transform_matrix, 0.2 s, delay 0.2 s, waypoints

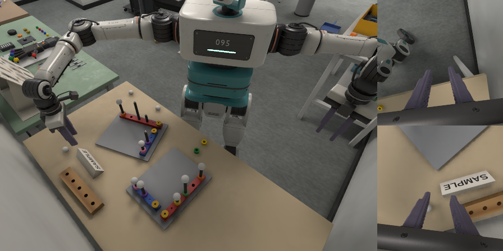R 432 -542 107, -1 1 -100, 85 53 0, 45. L 309 400 227, 0 0 -100, 60 80 0, 37. Base. Camera 837 20 804, -62 -13 -77, -20 98 0
right matrix: -0.533 0.846 -0.007 0.432 0.846 0.534 0.011 -0.542 0.013 0.000 -1.000 0.107; gripper: 0.045
left matrix: -0.799 0.602 -0.001 0.309 0.602 0.799 -0.002 0.400 0.000 -0.002 -1.000 0.227; gripper: 0.037
base: 0.000 0.000 0.000

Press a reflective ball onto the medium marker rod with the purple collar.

right matrix: -0.518 0.855 -0.002 0.445 0.855 0.518 -0.005 -0.613 -0.003 -0.005 -1.000 0.070
left matrix: -0.799 0.601 0.012 0.310 0.601 0.799 -0.009 0.400 -0.014 0.000 -1.000 0.227
base: 0.000 0.000 0.001
